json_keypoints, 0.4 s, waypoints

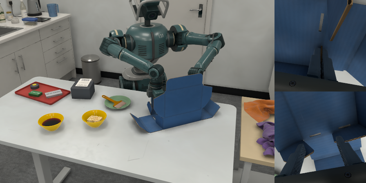R 555 -116 73, 0 -1 -100, 100 4 0, 62. L 568 112 27, 19 0 -98, -3 100 0, 2. Base. Camera 1720 -516 811, -86 22 -46, 26 97 -2
{"right": {"points": [554.9, -115.2, 193.1, 513.8, -117.4, 73.2, 595.6, -114.5, 73.0]}, "left": {"points": [544.7, 112.2, 144.5, 567.7, 123.5, 26.7, 568.4, 101.2, 26.8]}, "base": [0.0, 0.0, 0.000]}

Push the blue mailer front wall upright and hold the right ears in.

{"right": {"points": [529.1, -120.8, 230.8, 470.4, -126.3, 110.7, 588.3, -116.5, 110.9]}, "left": {"points": [544.7, 110.3, 133.1, 564.9, 121.8, 14.9, 565.3, 101.8, 14.7]}}
